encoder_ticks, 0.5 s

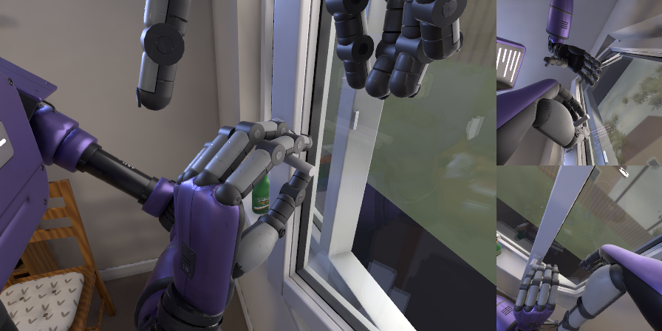R joints 144 42 -87 115 -74 97 -106, 523 -208 587, 0 0 -100, 100 0 0, 168, tips 26 -19 216, 37 182 218, 7 183 219, -22 184 213, -49 181 180. L joints 54 -9 -86 97 -100 -103 56, 602 -112 439, 85 44 28, 29 4 -96, 33, tips 26 -53 217, 36 -111 219, 7 -112 219, -22 -112 213, -48 -116 191. Torso joints 566. Camera 432 -453 636, 24 85 -48, 96 -27 -1
3685,2528,1058,3355,1204,3155,841,168,26,-19,216,37,182,218,7,183,219,-22,184,213,-49,181,180,2663,1943,1072,3147,913,878,2688,33,26,-53,217,36,-111,219,7,-112,219,-22,-112,213,-48,-116,191,566

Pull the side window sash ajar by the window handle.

3685,2527,1058,3354,1204,3155,841,168,26,-18,216,37,182,218,7,183,219,-22,184,213,-49,181,180,2615,1899,1044,3138,854,871,2653,42,26,-48,218,36,-116,219,7,-116,219,-22,-117,213,-48,-121,191,566
